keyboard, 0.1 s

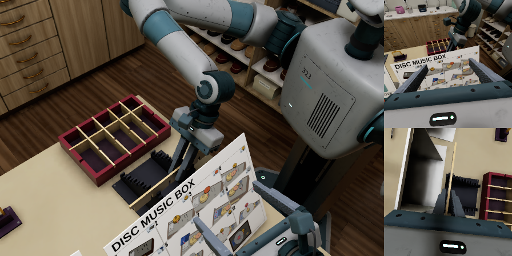R 11 744 469, -29 91 -29, -71 0 71, 15. L 114 585 298, -42 51 75, 84 -11 53, 128. Camera 906, 5 77 64, 100 -7 0

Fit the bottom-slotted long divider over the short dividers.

R> w1
